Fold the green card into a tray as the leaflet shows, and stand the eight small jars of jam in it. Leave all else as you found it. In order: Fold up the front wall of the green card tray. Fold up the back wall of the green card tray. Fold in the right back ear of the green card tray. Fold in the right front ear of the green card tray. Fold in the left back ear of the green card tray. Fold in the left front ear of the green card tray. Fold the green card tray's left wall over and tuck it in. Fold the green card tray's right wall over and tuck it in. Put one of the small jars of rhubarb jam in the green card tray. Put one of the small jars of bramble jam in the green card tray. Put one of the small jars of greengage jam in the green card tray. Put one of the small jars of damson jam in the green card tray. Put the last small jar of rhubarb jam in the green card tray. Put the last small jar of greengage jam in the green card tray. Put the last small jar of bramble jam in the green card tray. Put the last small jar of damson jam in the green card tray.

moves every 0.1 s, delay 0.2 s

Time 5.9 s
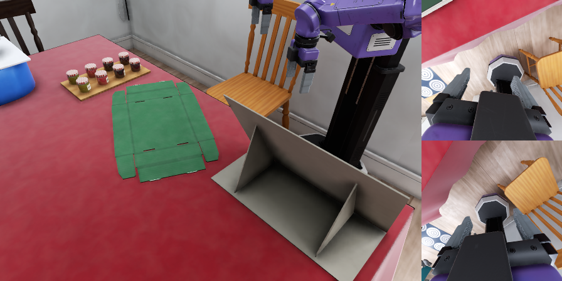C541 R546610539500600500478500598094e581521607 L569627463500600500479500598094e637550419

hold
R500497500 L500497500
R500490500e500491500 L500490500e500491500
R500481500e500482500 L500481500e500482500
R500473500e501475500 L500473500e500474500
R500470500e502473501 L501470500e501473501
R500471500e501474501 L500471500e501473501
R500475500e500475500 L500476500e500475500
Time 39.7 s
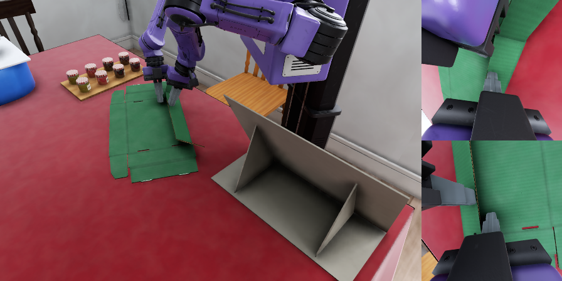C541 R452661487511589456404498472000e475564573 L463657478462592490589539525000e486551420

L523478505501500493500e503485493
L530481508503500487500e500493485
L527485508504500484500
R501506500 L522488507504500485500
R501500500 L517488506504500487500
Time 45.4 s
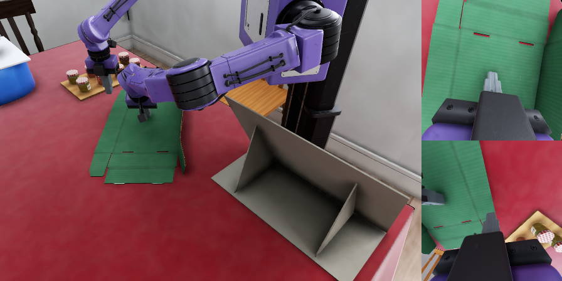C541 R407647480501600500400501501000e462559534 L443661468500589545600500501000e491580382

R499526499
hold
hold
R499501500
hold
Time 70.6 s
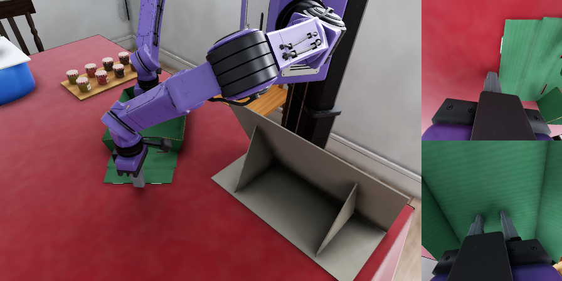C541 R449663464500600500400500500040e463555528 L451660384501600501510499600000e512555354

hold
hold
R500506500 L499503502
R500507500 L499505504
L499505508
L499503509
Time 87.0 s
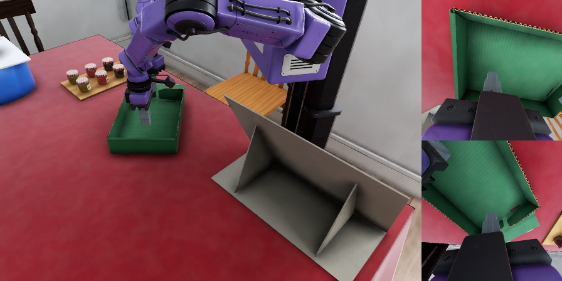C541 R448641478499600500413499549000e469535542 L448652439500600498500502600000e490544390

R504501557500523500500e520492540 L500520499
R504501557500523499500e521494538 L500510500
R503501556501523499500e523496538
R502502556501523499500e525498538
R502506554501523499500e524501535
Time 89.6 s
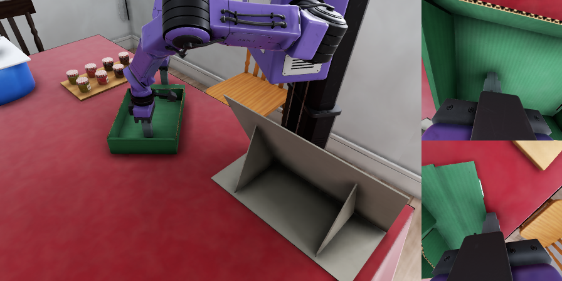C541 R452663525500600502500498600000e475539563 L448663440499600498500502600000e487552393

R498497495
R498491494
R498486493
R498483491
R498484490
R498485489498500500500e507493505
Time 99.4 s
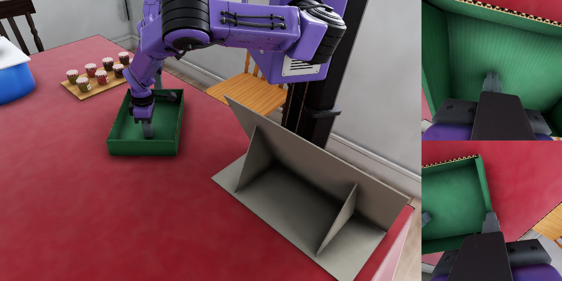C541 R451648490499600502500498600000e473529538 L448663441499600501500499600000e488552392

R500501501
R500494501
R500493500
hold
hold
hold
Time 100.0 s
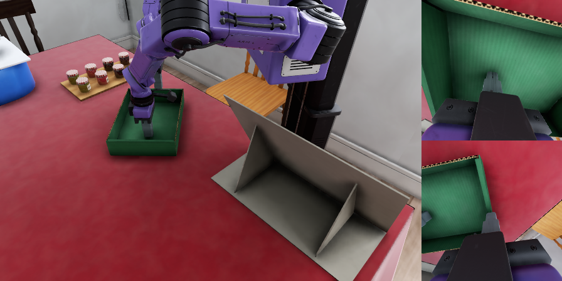C541 R451647491500600502500498600000e473528539 L448663440500600501500499600000e488552391

hold
R499488500e503496508 L501490497
R500479500e507491512 L501473497
R500479500 L500456499
L501450501e512471490
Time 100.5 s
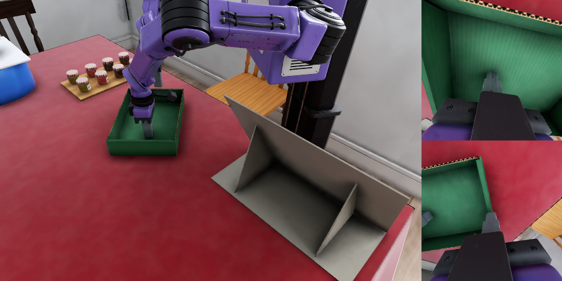C541 R451644491500600503500497600000e474527539 L448661440500600500500500600000e488551391

L501454500e512474491
L500461500e511480492
L499476499
hold
L500497500
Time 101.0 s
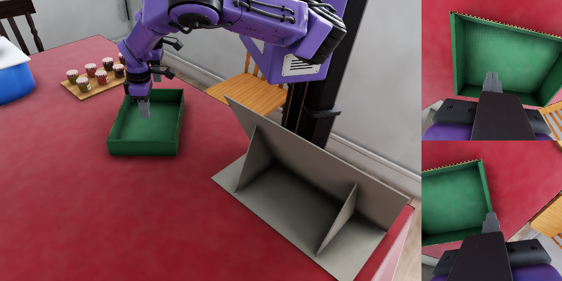C541 R451640491500600502500498600000e476525542 L448641440499600501500499600000e493539387

hold
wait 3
L501500500
R501500500 L502500500
hold
hold
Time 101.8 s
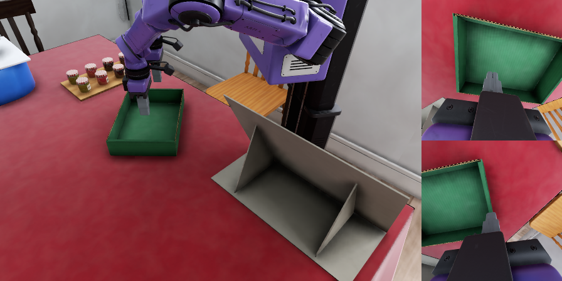C541 R451640491500600502500498600000e476525542 L448640440500600500500500600000e494538387

hold
B501500501
B508500511
B520500528
R498501498 L498502498 B531501545
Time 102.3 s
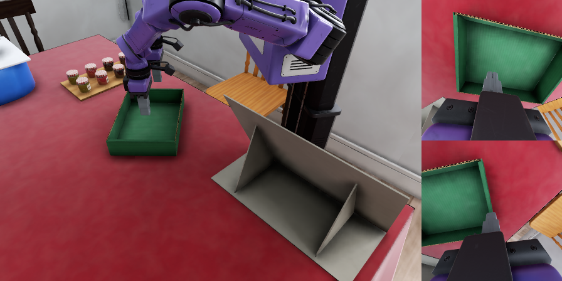C541 R451640490500600502500498600000e476525542 L449640440500600500500500600000e494538387

B536502552
B534502549
B524501534
B511500515
L504496505
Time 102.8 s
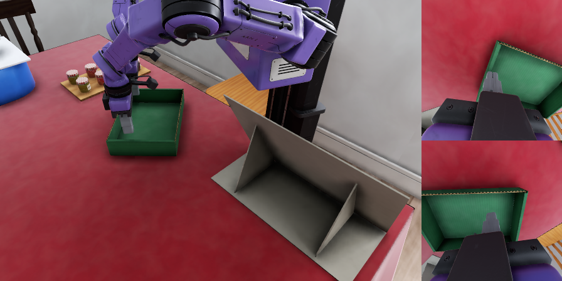C541 R435641469500600503485497599000e452525524 L440641419500600501485499599000e493538373

R503498504
hold
hold
hold
hold
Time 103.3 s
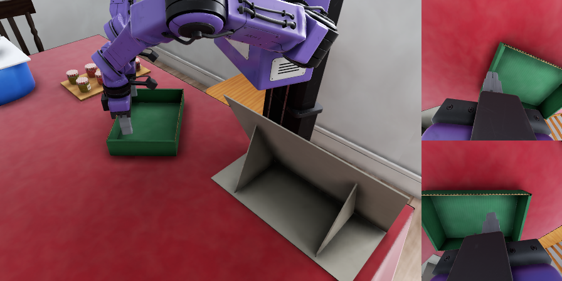C541 R433640466499600502483498598000e448525521 L439640416500600500483500598000e493538371

hold
hold
hold
hold
R493500509500492500500 L509497486500500500540
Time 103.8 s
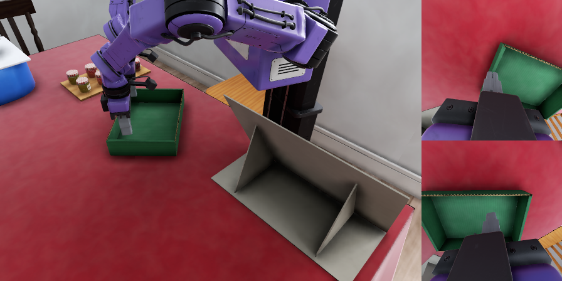C541 R433640466499600502483498598000e448525521 L439640416500600500483500598000e493538371

R486500520500485500540 L519494473500499500500
R479500530500479500540 L526492461500495500500e529487470
R475500533500478500540 L528492458500490500500e532488470
R473500535500478500520 L526493460500487500500e531489474
R473501535500478499500 L523494466500486499500e527490480
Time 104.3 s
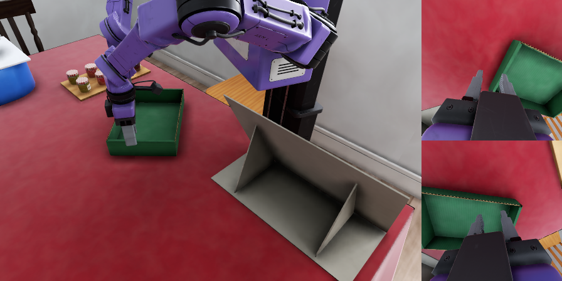C541 R428640473499600502465498594054e447527528 L446638406499600500479499598040e499535365

R473501536500478499500 L515496479499490499500e517493488
R473501536500478500500 L507498490e507497495
R473500536500478500500 Le501499500
R473500536500478500500
R473500535500478500500
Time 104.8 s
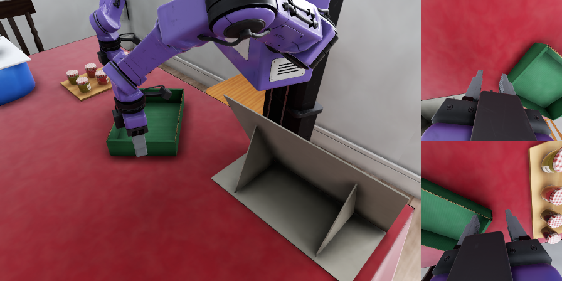C541 R416640489499600501435499576060e448534545 L453636395500600500465500594040e509531357

R473500535500478500500e507518527
R474500535500478500500
R474501536500478500500
R474501536500478500500
R473500535500478500500
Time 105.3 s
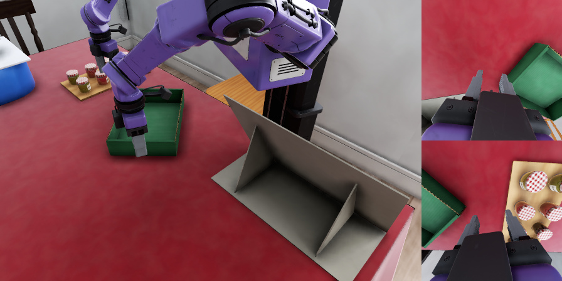C541 R404640505500600500413500550060e451542558 L453636395500600500465500594040e509531357

R474500533500478500500
R476500532501478500500
R479500528501478500500e502514508
R482500523500479500500e501512506
R489500515500486500500
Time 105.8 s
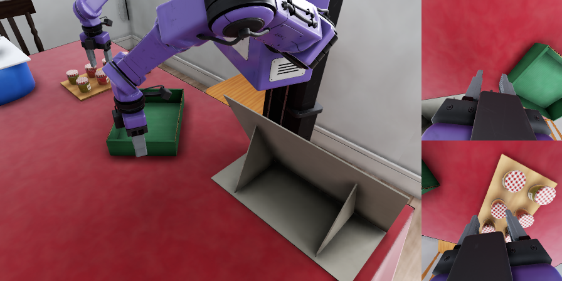C541 R392641520500600500401500517060e452547564 L453636395500600500465500594040e509531357

R495500508500493501500
R499500502
hold
hold
R500500493500505500500
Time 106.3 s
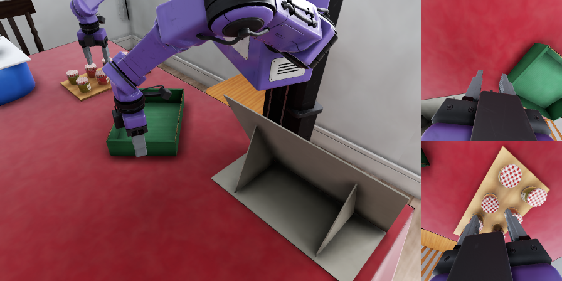C541 R388641525500600500400500501060e453551566 L453636395500600500465500594040e509531357

R500500488500509500500
R500500488500508500500
hold
hold
hold
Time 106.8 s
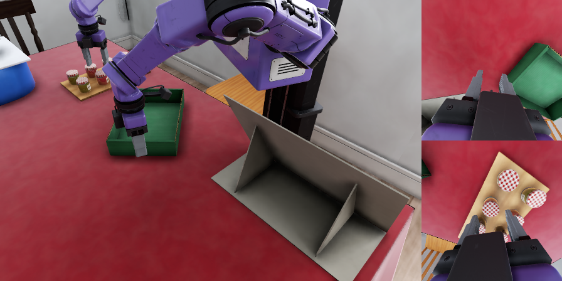C541 R388641522500600500400500509060e452550564 L453636395500600500465500594040e509531357

R500512499
R500524497
R500534497
R500535499
R500531500500500500500
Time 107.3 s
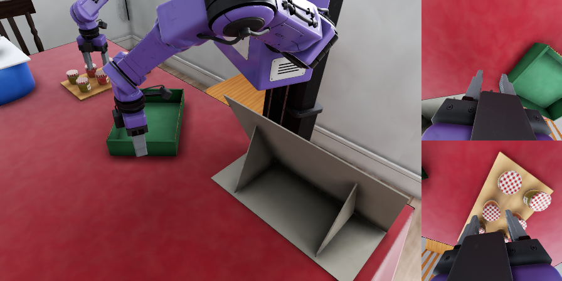C541 R388646521500600500400500509060e450550562 L453636395500600500465500594040e509531357

R500524501
R501514500
hold
hold
R500500500500500500460
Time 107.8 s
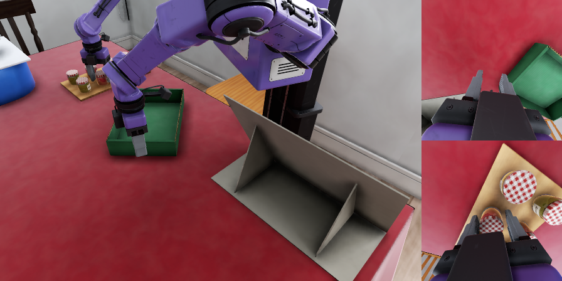C541 R388657521500600500400500509060e447555558 L453636395500600500465500594040e509531357

R500500500500500500460
R500500500500500500460
R500500500500500500490
R500500500500500500490
R500500500500500500490
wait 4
R500480500e506496508
R502460498
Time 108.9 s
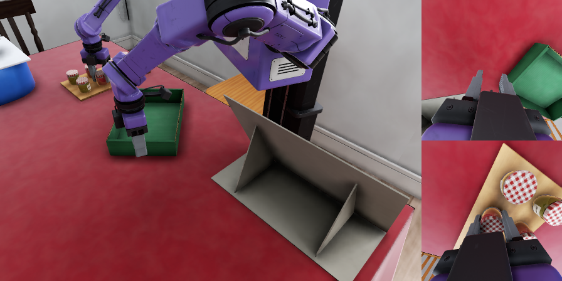C541 R388657521500600500400500509044e446555558 L453636395500600500465500594040e509531357

R509448488
R519452476
R530468461
R537484452e499484491
R541496447e495486486
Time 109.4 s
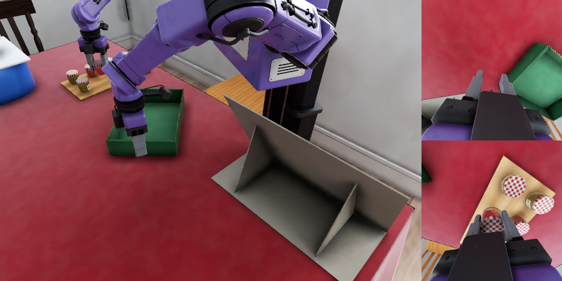C541 R391643517499600500400499510044e451549562 L453636395500600500465500594040e509531357

R542499446500499499500e491487479
R543499446500498500500e490486475
R543499445499498500500
R543499445499498500500
R543500446499498499500
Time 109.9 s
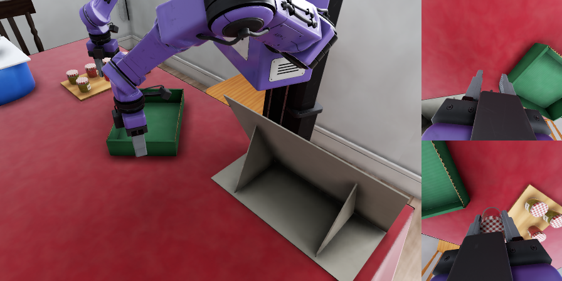C541 R406639497500600501400500509044e448542555 L453636395500600500465500594040e509531357

R543500446500498499500e489488457
R542500446500498499500e490491455
R542499445499498500500e493491452
R543499445499498500500e495494450
R543499445499497500500
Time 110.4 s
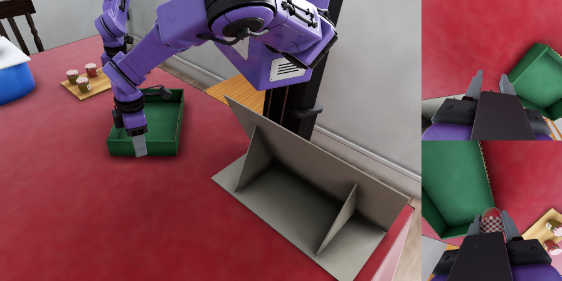C541 R427639471500600501400500506044e444536537 L453636395500600500465500594040e509531357

R543499445
R543500445499498500500
R542502446500498500500e507502445
R538512451
R532524458
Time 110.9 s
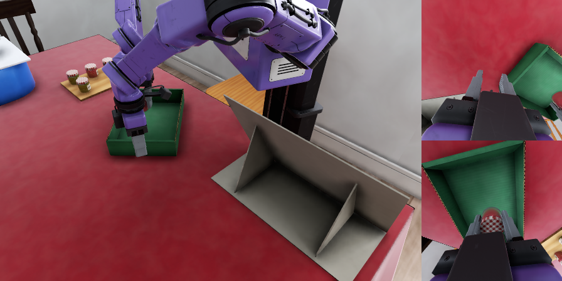C541 R446639446500600500400500503044e443533513 L453636395500600500465500594040e509531357

R521538472
R510545486e499529472
R503542496
R500533500499500500516
R499519501
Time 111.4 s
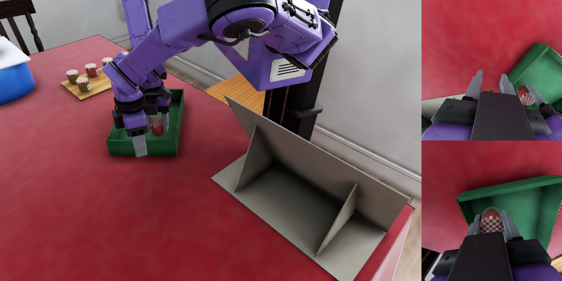C541 R459651430500600501400500501044e446541492 L453636395500600500465500594040e509531357

hold
hold
hold
hold
R500481500
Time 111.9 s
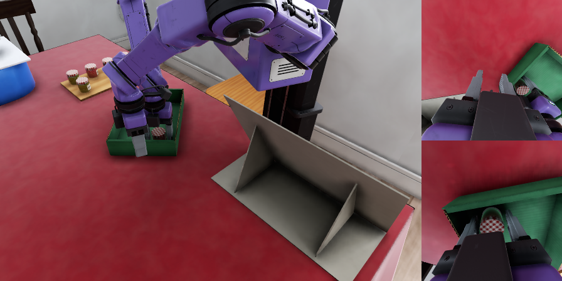C541 R459659430500600500400500501060e445546489 L453636395500600500465500594040e509531357

R499462502
R494452511e499469529
R487456524e496473540
R479471539e493480549
R473486550e493487553
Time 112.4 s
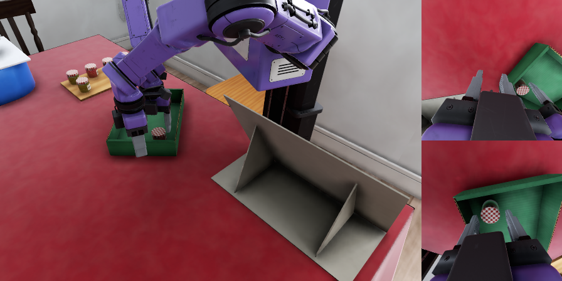C541 R457647432500600500400500501060e446539494 L453636395500600500465500594040e509531357

R470496556e493493555
R469499557e495497557
R470500558e499499558
R470500558e503501558
R470500558e506504558
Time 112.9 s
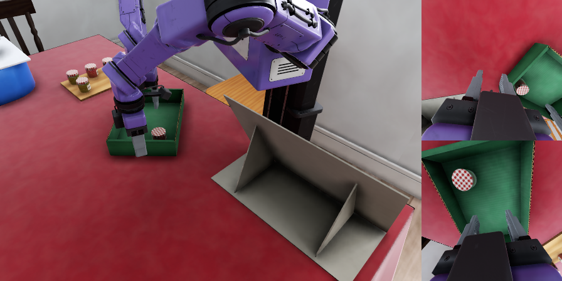C541 R445642454500600500400500501060e443533517 L453636395500600500465500594040e509531357

R469499558e510506558
R470500558e513508556
R470500558e516511554
R470500558
R469500558
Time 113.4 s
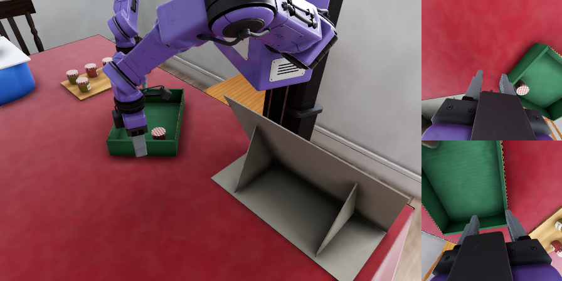C541 R432641480500600500400500501060e446536543 L453636395500600500465500594040e509531357

R469500558
R469500558e524519542
R470500558
R470500558
R470499558
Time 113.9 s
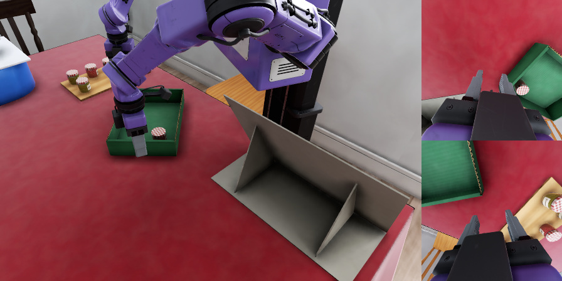C541 R418641505500600499400500501060e455542564 L453636395500600500465500594040e509531357

R470500557e519521524
R473500551
R478500544
R486500529
hold
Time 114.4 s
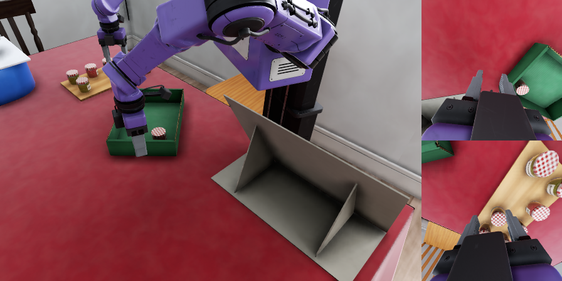C541 R405641529500600499400500501060e464551577 L453636395500600500465500594040e509531357

hold
hold
R500500500500500500500
hold
hold
R499512502
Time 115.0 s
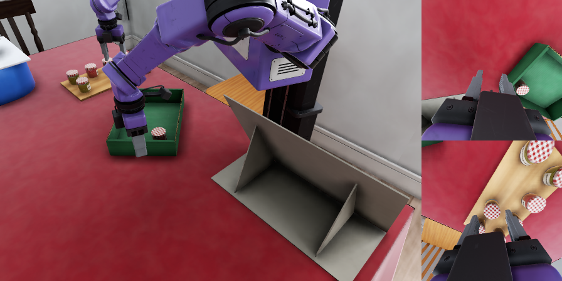C541 R403641534500600500400500501060e466553579 L453636395500600500465500594040e509531357

R498524504
R499534505
R499535503
R500531501
R500525500
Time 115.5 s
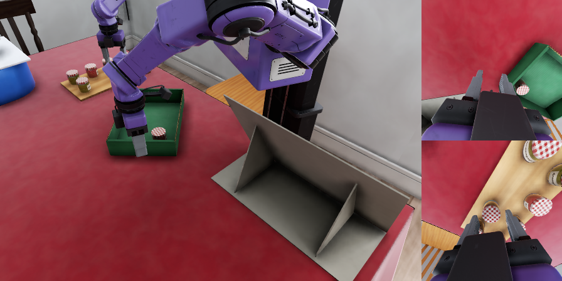C541 R402647535500600500400500501060e463553577 L453636395500600500465500594040e509531357

R500514500
R500506500
hold
R501500500500500500460
R501500500500500500460
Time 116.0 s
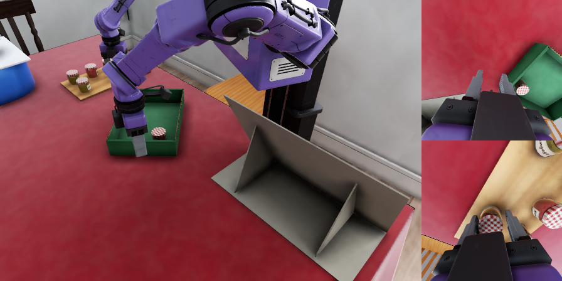C541 R402657536500600500400500501060e459554573 L453636395500600500465500594040e509531357

R500500500500500500460
R500500500500500500490
R500500500500500500490
R500500500500500500490
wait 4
R500480500e510502509
R501461497
R504449486
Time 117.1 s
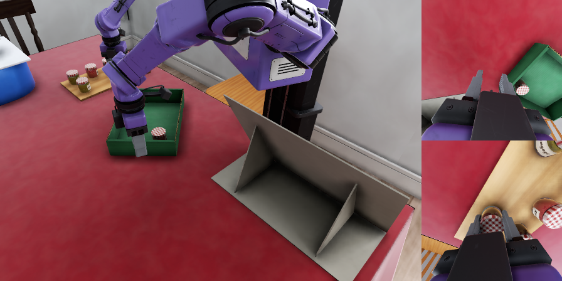C541 R402657536500600500400500501044e459554574 L453636395500600500465500594040e509531357

R510452473
R515468457
R518483445
R520495438e476476470
R522499436e475479466
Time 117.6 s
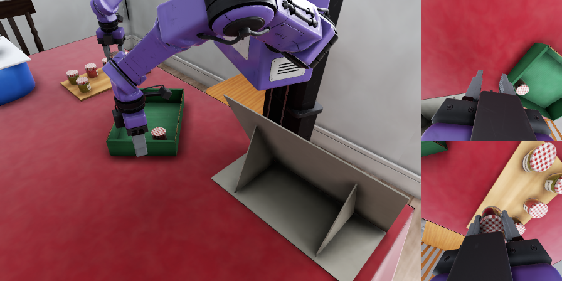C541 R405640528500600500400500501044e464550576 L453636395500600500465500594040e509531357

R523500436e475481462
R523499436e475482457
R522499436e476484454
R522499435e478486451
R522499435e481489448
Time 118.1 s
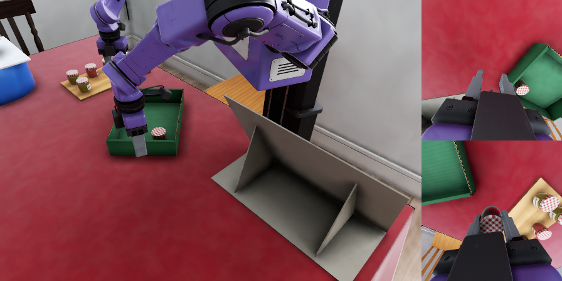C541 R414639500500600501400500501044e452540560 L453636395500600500465500594040e509531357

R522499435e484491447
R522499436e487494445
R522499436e489497444
R522499436e493499444
R522499435e496501444
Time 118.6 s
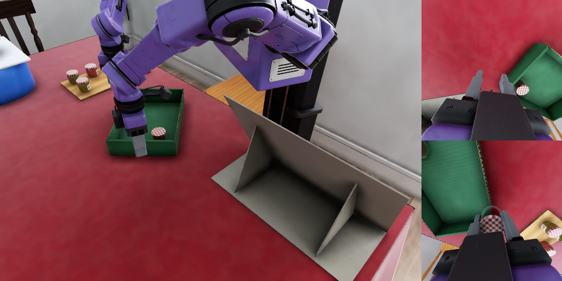C541 R424639472500600501400500501044e444535536 L453636395500600500465500594040e509531357

R521499435e499504444
R521502437e502507445
R519513443e502514448
R516526452e502522452
R511539469e500527463
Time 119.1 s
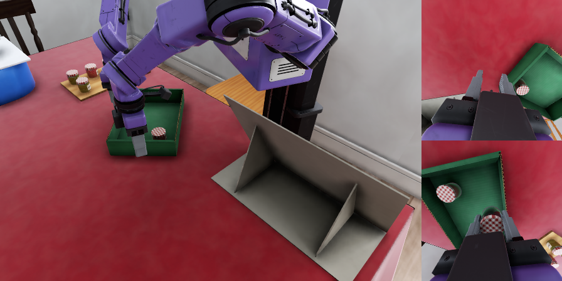C541 R433639443500600501400500501044e442536511 L453636395500600500465500594040e509531357

R505544485e498529475
R501540496e497525486
R499531500499500501516e498519491
R500518500
R500508500
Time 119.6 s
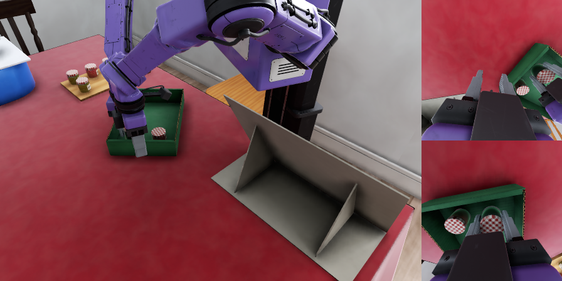C541 R438655430500600501400500501044e442547495 L453636395500600500465500594040e509531357

hold
hold
hold
hold
R500480500
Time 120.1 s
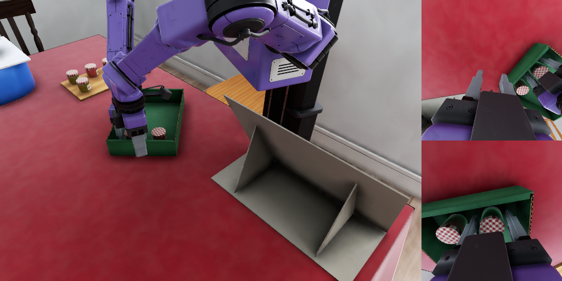C541 R438660430500600500400500501060e442550494 L453636395500600500465500594040e509531357

R498461502
R490451512e500471526
R481457524
R470472537
R462487546
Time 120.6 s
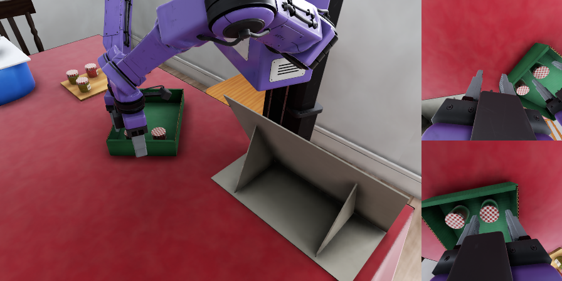C541 R436647432499600500400499501060e443543498 L453636395500600500465500594040e509531357

R458496551e493502546
R457498552e494506546
R458499552e496508544
R458499552e498509540
R457500552
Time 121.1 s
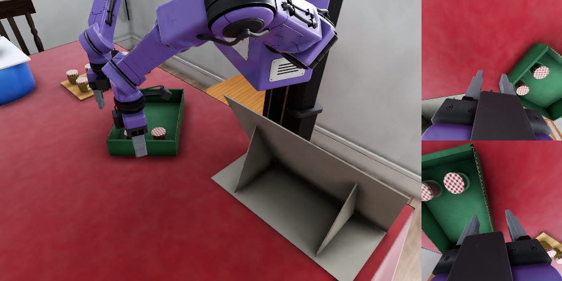C541 R420642451500600500400500501060e440540518 L453636395500600500465500594040e509531357

R457500552
R457499551
R458499551e503511529
R458499551e502513525
R458499552e502514522
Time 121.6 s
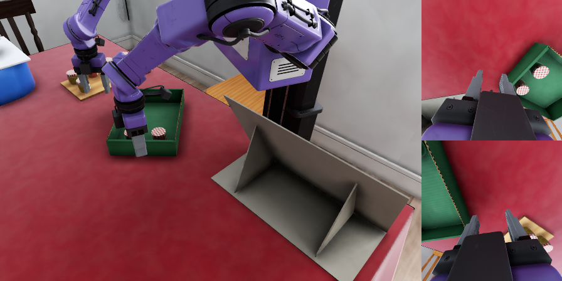C541 R399641476500600500400500501060e440543535 L453636395500600500465500594040e509531357

R458499551e502513517
R459499550e500514512
R462499545e500513508
R468499538e499513505
R480499524e498508501
